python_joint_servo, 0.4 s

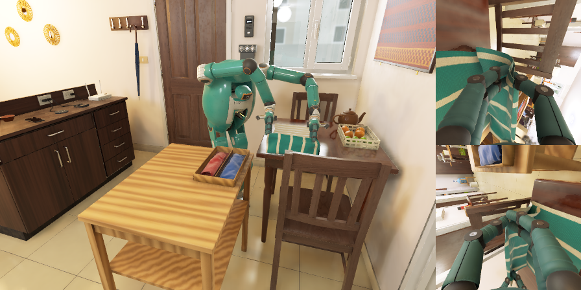R joints 125 1 -126 93 78 -83 -22, 481 -28 866, 66 -53 -54, -42 33 -84, 0, tips 0 -7 146, 12 4 148, -12 7 148. L joints 83 58 -95 78 0 5 -93, 666 153 843, 60 -60 -53, 37 -38 85, 0, tips 0 9 146, 12 -4 147, -12 -3 148. Torso joints 460. Base. Camera 1529 -917 1356, -82 42 -39, 47 88 -1
right.servo_j([2.190, 0.013, -2.208, 1.616, 1.355, -1.454, -0.381])
right.gripper.move(0.000)
right.move_thumb(0.000, -0.007, 0.146)
right.move_index(0.012, 0.004, 0.148)
right.move_middle(-0.012, 0.007, 0.148)
left.servo_j([1.441, 1.004, -1.652, 1.360, 0.005, 0.092, -1.617])
left.gripper.move(0.000)
left.move_thumb(0.000, 0.009, 0.146)
left.move_index(0.012, -0.004, 0.147)
left.move_middle(-0.012, -0.003, 0.148)
torso.move(0.460)
base.move(0.000, 0.000, 0.000)

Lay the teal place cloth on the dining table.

right.servo_j([2.180, -0.011, -2.200, 1.598, 1.362, -1.466, -0.376])
right.move_thumb(0.000, 0.005, 0.140)
right.move_index(0.012, -0.007, 0.143)
right.move_middle(-0.012, -0.003, 0.143)
left.servo_j([1.425, 1.021, -1.639, 1.372, -0.001, 0.098, -1.624])
left.move_thumb(0.000, -0.004, 0.140)
left.move_index(0.012, 0.006, 0.143)
left.move_middle(-0.012, 0.009, 0.142)
